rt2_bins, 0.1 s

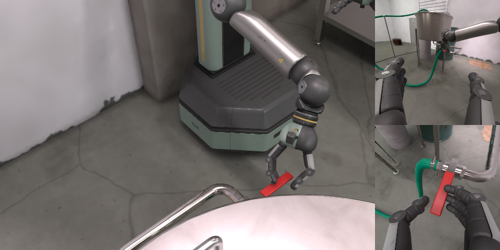R 659 -461 583, 26 -61 -75, -91 -41 2, 32, tips 0 -26 145, 23 22 145, 0 24 146, -23 25 146. L 417 99 698, 52 -85 -7, -85 -52 -1, 126, tips 0 76 145, 23 -74 147, 0 -74 147, -23 -74 147. Camera 1093 -1019 1530, -57 37 -73, 61 79 -7

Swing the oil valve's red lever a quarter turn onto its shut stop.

0 128 128 128 128 128 128 218 128 128 128 128 129 128 128 129 128 128 128 128 128 128 128 128 128 128 0 128 128 128 128 128 128 128 128 128 128 128 128
